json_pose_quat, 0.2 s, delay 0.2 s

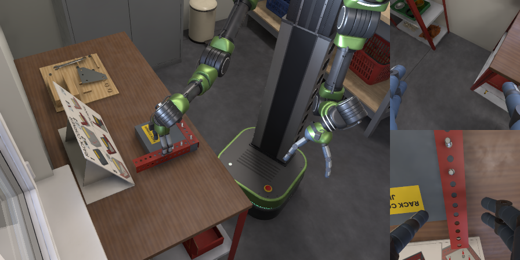R 711 -168 107, 4 2 -100, 38 93 4, 72, tips 0 -45 145, 12 43 147, -12 44 147. L 511 338 214, 62 16 -77, 12 -99 -11, 126, tips 0 75 145, 12 -74 147, -12 -74 147. Base. Camera 1381 481 1229, -54 -39 -74, -63 78 4
{"right": {"position": [0.711, -0.168, 0.107], "rotation": [0.016, 0.192, 0.981, 0.016], "gripper": 0.072, "thumb": [0.000, -0.045, 0.145], "index": [0.012, 0.043, 0.147], "middle": [-0.012, 0.044, 0.147]}, "left": {"position": [0.511, 0.338, 0.214], "rotation": [0.071, -0.939, -0.040, -0.334], "gripper": 0.126, "thumb": [0.000, 0.075, 0.145], "index": [0.012, -0.074, 0.147], "middle": [-0.012, -0.074, 0.147]}, "base": [0.000, 0.000, 0.000]}

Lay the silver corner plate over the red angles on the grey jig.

{"right": {"position": [0.705, -0.189, 0.113], "rotation": [0.162, 0.201, 0.965, 0.046], "gripper": 0.122, "thumb": [0.000, -0.070, 0.146], "index": [0.012, 0.069, 0.147], "middle": [-0.012, 0.069, 0.147]}}
